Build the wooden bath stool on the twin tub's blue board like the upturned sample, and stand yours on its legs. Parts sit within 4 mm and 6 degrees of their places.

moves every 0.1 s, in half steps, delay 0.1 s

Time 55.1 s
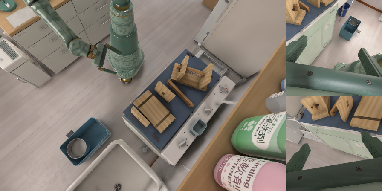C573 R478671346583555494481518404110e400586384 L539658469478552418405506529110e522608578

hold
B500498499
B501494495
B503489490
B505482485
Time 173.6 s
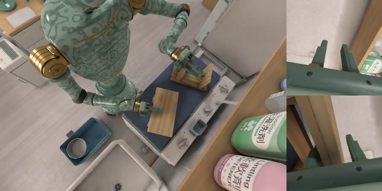C573 R540698284598500478500400500050e417707308 L578645321570500429500400500030e567654427

R413498519
R416498519
R427498515
R444500511
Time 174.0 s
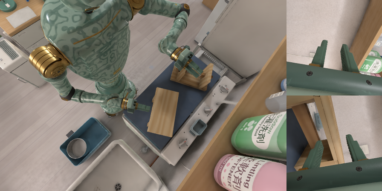C573 R522698288598500479501400500050e400707312 L578645321570500429500400500030e567654427

R471500506
hold
R499500501
hold
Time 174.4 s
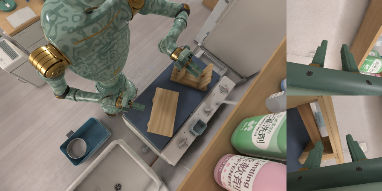C573 R516698289598500479500400500050e392705315 L578645321570500429500400500030e567654427

hold
hold
hold
hold
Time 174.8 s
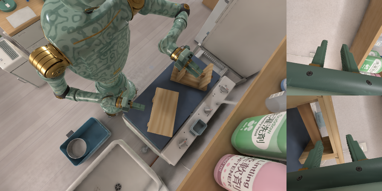C573 R516698289598500479500400500050e392705315 L578645321570500429500400500030e567654427

hold
hold
hold
hold
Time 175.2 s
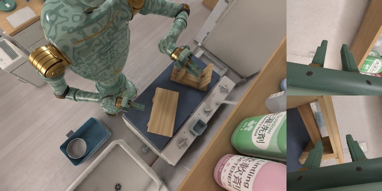C573 R516698289598500479500400500050e392705315 L578645321570500429500400500030e567654427

done
